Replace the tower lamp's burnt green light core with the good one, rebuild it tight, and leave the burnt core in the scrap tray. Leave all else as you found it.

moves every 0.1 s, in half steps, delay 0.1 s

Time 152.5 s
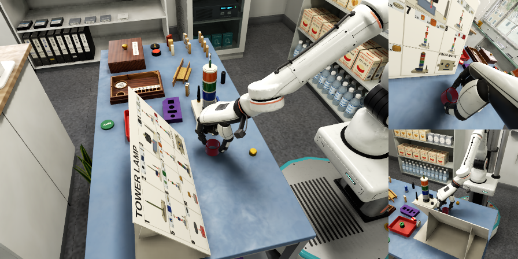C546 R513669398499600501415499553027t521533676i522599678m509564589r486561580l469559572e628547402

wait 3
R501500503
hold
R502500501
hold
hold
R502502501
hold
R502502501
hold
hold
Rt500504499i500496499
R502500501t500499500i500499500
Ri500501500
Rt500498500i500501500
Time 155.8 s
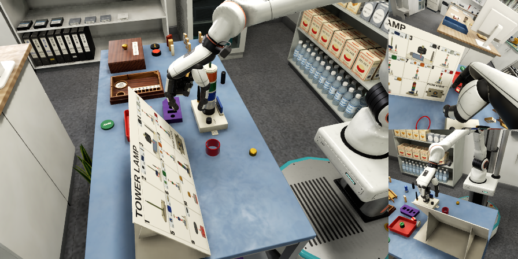C546 R491633409504598480400505507037t521526676i521607678m509562605r486557593l470555584e624548411

R436512530482472498500
R435518527482472498500
R437526522482474496500
R446534514484478496500
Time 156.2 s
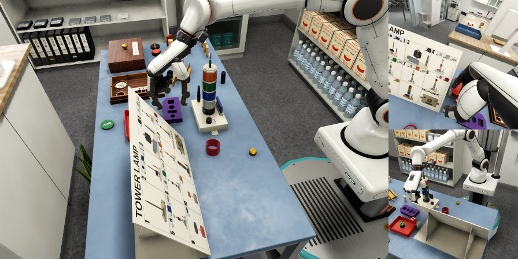C546 R477635415512595471402507483037t521526676i521607678m509562605r486557593l470555585e603560419

R451538506488482498500
R458540498490488498500
R463540495491490497500
R467538497491490497500
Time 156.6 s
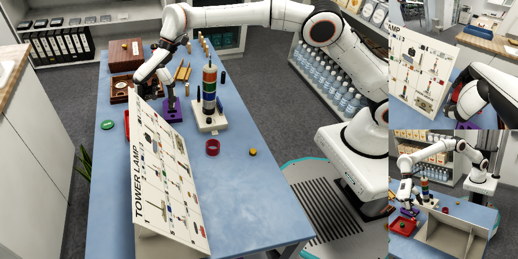C546 R465644415520591465406508468037t521526676i521607678m509562605r486557593l470555585e582582426

R477526498494492498500
hold
R501498498
R503498499499502502500
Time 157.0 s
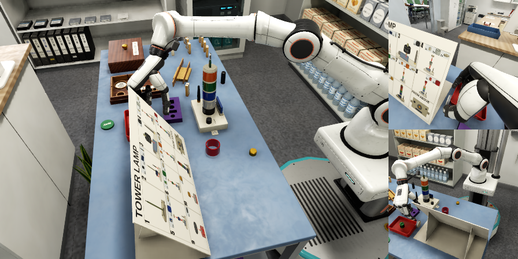C546 R462647415523590463407509464037t521526676i521607678m509562605r486557593l470555585e577590428

hold
hold
R499506496508498501500
R498518489519496501500
